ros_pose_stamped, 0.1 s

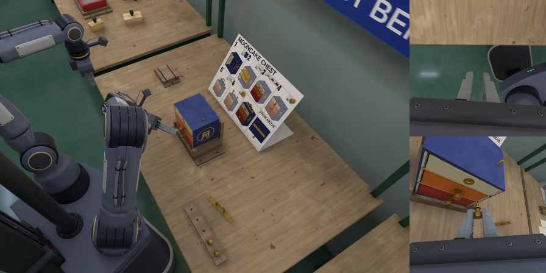R 426 -72 173, 49 -63 -60, -16 -74 65, 14. L 362 270 260, 0 0 -100, -42 -91 0, 16. Base. Camera 27 -556 1023, 44 36 -82, 64 -77 0
right_pose: {position: {x: 0.4258, y: -0.0721, z: 0.1725}, orientation: {x: 0.895, y: 0.019, z: 0.265, w: 0.359}}
right_gripper: {position: 0.0143}
left_pose: {position: {x: 0.3625, y: 0.2699, z: 0.2602}, orientation: {x: -0.977, y: 0.214, z: -0.001, w: 0.002}}
left_gripper: {position: 0.0161}
base: {forward: 0.0000, left: 0.0000, turn_left: 0.000}

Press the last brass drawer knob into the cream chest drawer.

right_pose: {position: {x: 0.4525, y: -0.0555, z: 0.1749}, orientation: {x: 0.873, y: -0.009, z: 0.318, w: 0.370}}
right_gripper: {position: 0.0003}
left_pose: {position: {x: 0.3628, y: 0.2702, z: 0.2600}, orientation: {x: -0.977, y: 0.214, z: 0.000, w: 0.002}}
